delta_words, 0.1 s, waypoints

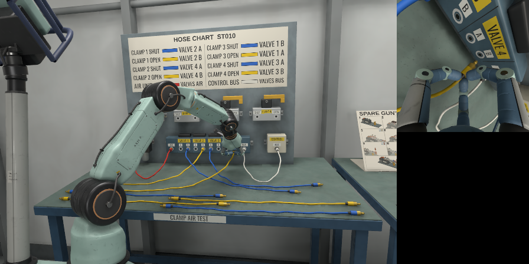R 159 372 1307, 18 75 64, 94 -33 13, 8, tips 0 -12 132, 13 8 130, -7 6 133. Base. Camera 463, -1 19 98, 100 4 0

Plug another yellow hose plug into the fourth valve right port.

R right 1 down 1 away 10 tipnear 2 ccw 3 close 8t500502498i500500500m504496496 B500500500
